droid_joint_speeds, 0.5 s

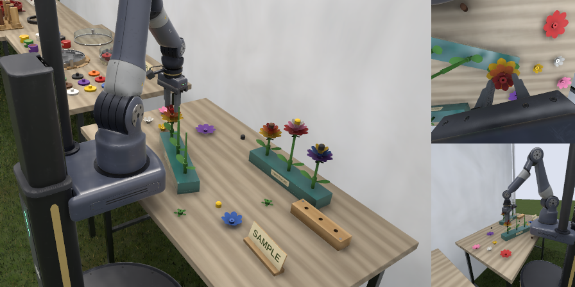R joints -36 27 108 0 45 24, 351 210 183, 1 1 -100, -20 98 1, 40. Torso joints 550. Base. Camera -359 -1013 876, 52 69 -51, 82 -57 6

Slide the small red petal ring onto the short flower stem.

[0.00, 0.03, 0.01, 0.00, -0.04, 0.00, 0.50, 0.000, 0.000, 0.000, 0.000]
